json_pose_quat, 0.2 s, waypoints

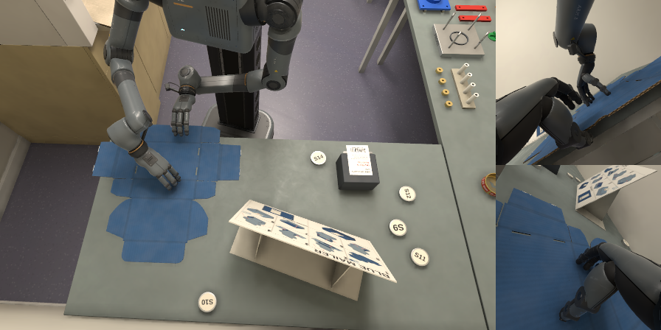R 498 -59 17, 1 1 -100, 38 93 2, 86, tips 17 -6 123, 28 97 125, 6 95 123, -17 97 121. L 322 -74 27, 72 19 -67, -65 -18 -74, 57, tips 17 -9 123, 27 -83 124, 6 -83 125, -16 -83 121. Base. Camera 813 360 1020, -39 -13 -91, -30 95 -1
{"right": {"position": [0.498, -0.059, 0.017], "rotation": [0.003, 0.193, 0.981, 0.007], "gripper": 0.086, "thumb": [0.017, -0.006, 0.123], "index": [0.028, 0.097, 0.125], "middle": [0.006, 0.095, 0.123], "ring": [-0.017, 0.097, 0.121]}, "left": {"position": [0.322, -0.074, 0.027], "rotation": [0.319, -0.726, 0.557, -0.249], "gripper": 0.057, "thumb": [0.017, -0.009, 0.123], "index": [0.027, -0.083, 0.124], "middle": [0.006, -0.083, 0.125], "ring": [-0.016, -0.083, 0.121]}, "base": [0.000, 0.000, 0.000]}

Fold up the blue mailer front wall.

{"right": {"position": [0.498, -0.062, 0.002], "rotation": [-0.004, 0.196, 0.981, 0.002], "gripper": 0.085, "thumb": [0.017, -0.004, 0.124], "middle": [0.006, 0.099, 0.125]}, "left": {"position": [0.329, -0.072, 0.050], "rotation": [0.311, -0.729, 0.559, -0.244], "gripper": 0.042, "thumb": [0.017, -0.012, 0.123], "index": [0.027, -0.082, 0.124], "ring": [-0.016, -0.082, 0.121]}}
